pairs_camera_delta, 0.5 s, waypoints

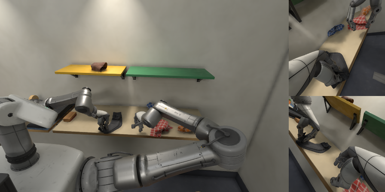R -36 188 907, -11 74 67, -30 -66 69, 38, tips 14 24 134, 25 78 136, 6 78 135, -11 79 131. L -257 205 942, -3 92 40, -57 31 -76, 1, tips 17 -39 135, 27 -56 136, 6 -57 136, -12 -52 131. Base. Camera 622, 2 -91 -42

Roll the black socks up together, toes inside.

R: position x=+0 y=+0 z=+0 grip=-1 thumb thumb_x=+0 thumb_y=+1 thumb_z=+0 index index_x=+0 index_y=+0 index_z=+0 middle middle_x=+0 middle_y=+0 middle_z=+0 | L: position x=+6 y=-17 z=+0 rotation rx=-5.0 ry=-1.7 rz=+3.2 grip=-1 thumb thumb_x=+6 thumb_y=-41 thumb_z=-21 index index_x=-7 index_y=+22 index_z=-11 middle middle_x=+0 middle_y=+13 middle_z=-7 ring ring_x=+0 ring_y=+0 ring_z=+0 | base forward=+0 left=+0 turn_left=+0.0
